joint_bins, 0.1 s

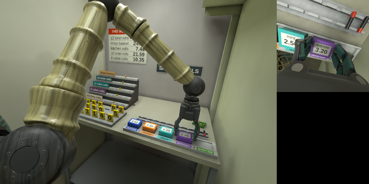R joints 144 14 -82 123 47 -49 -77, 222 -736 888, 0 0 -100, -63 -78 0, 71. Torso joints 468. Camera -212 -368 1249, 92 -26 -30, -26 -96 4

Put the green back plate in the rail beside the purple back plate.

126 129 127 122 127 122 136 162 128
